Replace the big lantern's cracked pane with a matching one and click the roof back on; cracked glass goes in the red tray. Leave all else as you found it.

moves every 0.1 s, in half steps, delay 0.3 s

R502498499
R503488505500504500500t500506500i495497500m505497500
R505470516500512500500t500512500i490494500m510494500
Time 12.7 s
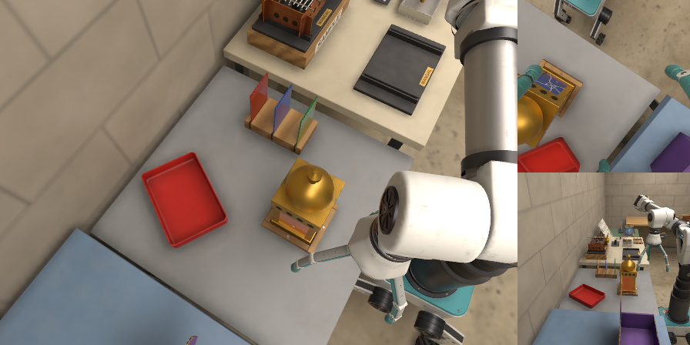C566 R541656275500600500453500412175t500404700i583548700m417548700e579577359

R509444532500522500500t500512500i490494500m510494500
R514422551500532500500t500511500i491495500m509495500
R519410569500540500500t500511500i490495500m510495500e545450554
R521406584500546500500t500511500i490495500m510495500e554446565
R524410599502548499500t500511500i491495500m509495500e562446574
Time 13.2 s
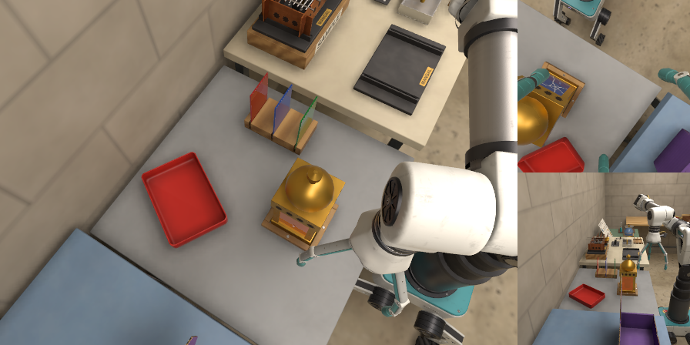C566 R541653277500600500448500414157t500415700i574542700m426542700e580576361

R527418607502550499500t500511500i491494500m509494500e567452581
R527430611502548499500t500511500i491494500m509494500e566462583
R527442611500546500500t500511500i490494500m510494500e565470582
R525458596500538500500t500511500i490494500m510495500
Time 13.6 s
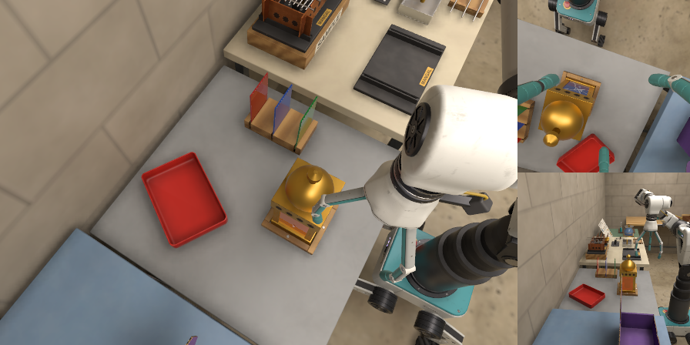C566 R544639289500600499430499428131t500429700i562536700m438536700e588567370

R519470576502530499500t500511500i490494500m510494500
R512482547502518499500t500511500i490494500m510494500
R505490523t500512500i490494500m510494500
R503496505502504499500t500512500i490494500m510494500
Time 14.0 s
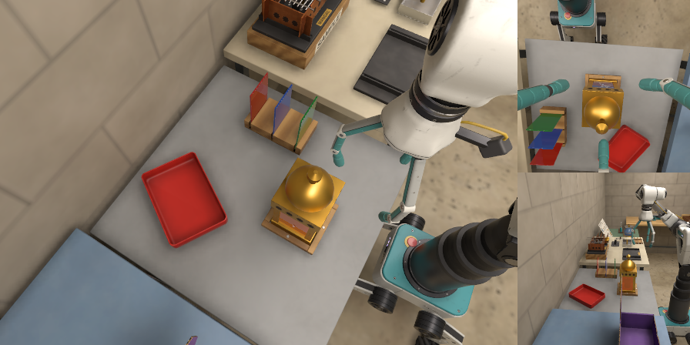C566 R548629307500600499415499448102t500443700i550529700m450529700e598562384

Rt500510500i490494500m510494500
Rt500514497i483490496m517490496
Rt500502500i498499500m502499500
Rt500507499i491495499m509495499
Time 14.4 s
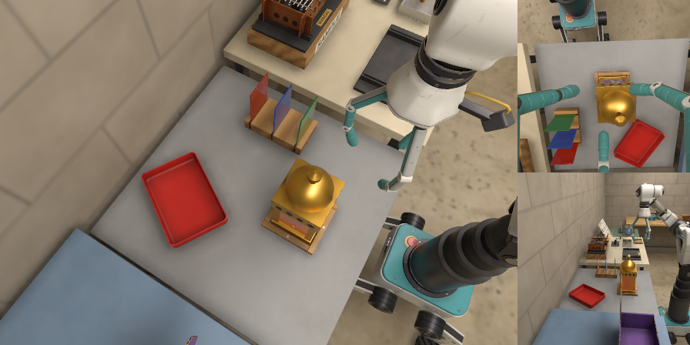C566 R549627313500600500411500455073t500459700i538521700m462522700e601561388

Rt500496502i505503502m495503502
hold
R501498494t500495501
hold
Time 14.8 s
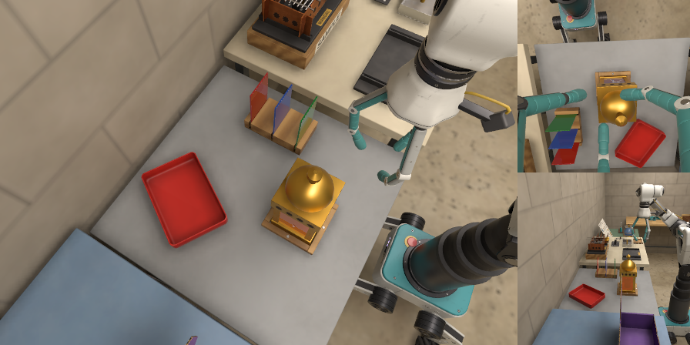C566 R549627313500600500411500455053t500467699i528516699m472516699e601561387

hold
hold
hold
B501505500
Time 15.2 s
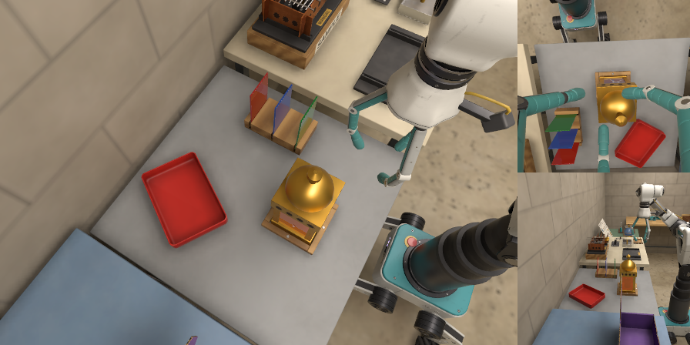C566 R549627313500600500411500455058t500465700i530517700m470517700e601561387

B505518500
R498498494 B509532500
B511541500
B510540500
B507529499
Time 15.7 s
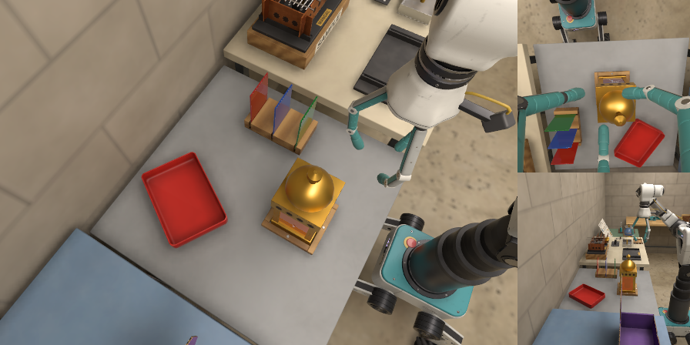C566 R548627312500600499411499455058t500464700i530517700m470517700e599561385

B503512500
hold
hold
hold
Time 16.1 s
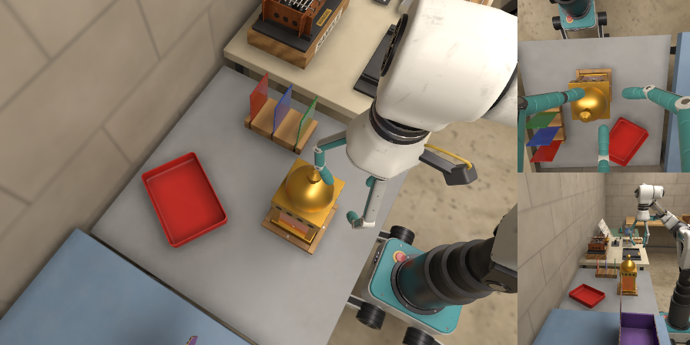C566 R534628296501600501411501455058t500464700i530517700m470517700e588561371

hold
hold
hold
hold
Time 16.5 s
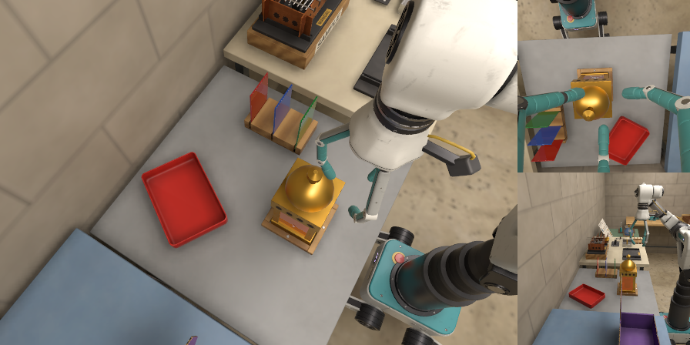C566 R537627301500600500411500455058t500464700i530517700m470517700e590561375

hold
hold
hold
R498502501500508500500
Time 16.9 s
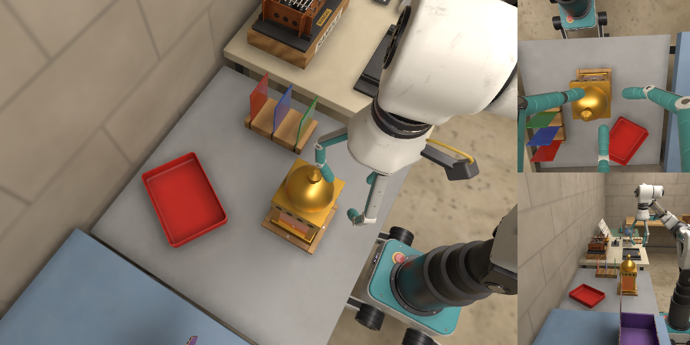C566 R536627299500600500411500455058t500464700i530517700m470517700e588561373

R496506505500516500500
R493514512500526500500
R490518518500534500500
R489522524500542500500
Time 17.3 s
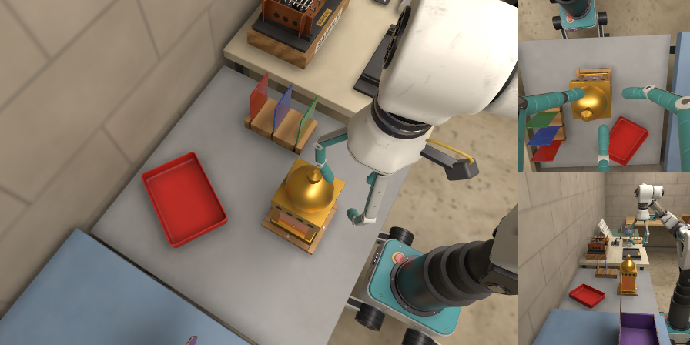C566 R536627299500600500410500456058t500464700i530517700m470517700e588561373

R489522527500546500500
R489524527500548500500e514492507
R488524525501550502500
R486524526501550502500
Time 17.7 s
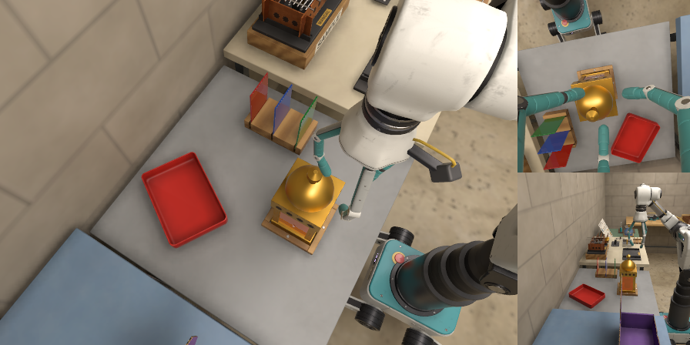C566 R534630302500600500404500471058t500464700i530517700m470517700e589561375

R486524526501550502500
R487524528500548500500
R487526528500548500500
R487526528500550500500
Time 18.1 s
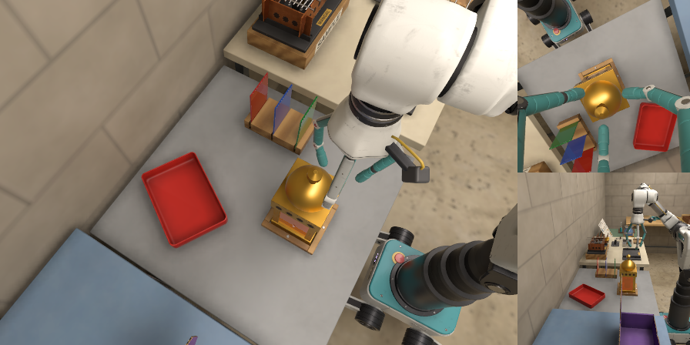C566 R532634306500600500400500497058t500464700i530517700m470517700e592559376

R486524526500548500500e509494503
R488522525500546500500
R488520522501542502500
R492516517501534502500
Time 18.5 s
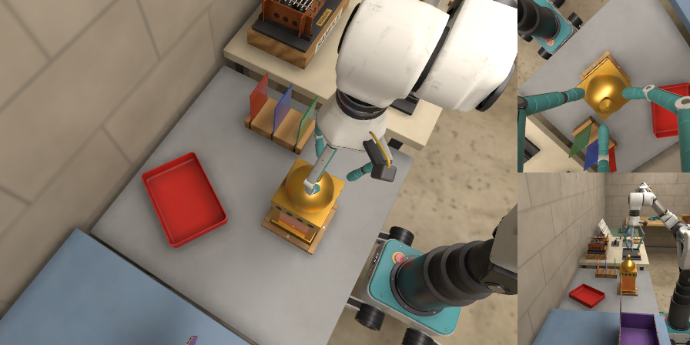C566 R530638311500600500403500523058t500464700i530517700m470517700e593559377

R494512513501526502500
hold
R499502503500508500500
hold
